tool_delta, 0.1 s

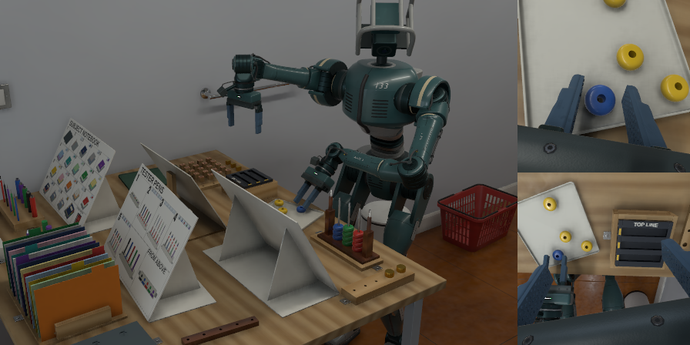R -51 688 2059, 1 100 0, -76 0 65, 110. L 142 954 2030, -59 71 -39, -56 -1 83, 40. Base. Camera 994, 0 38 92, 100 1 0

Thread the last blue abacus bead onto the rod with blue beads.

R500500500 L488500512500500500500
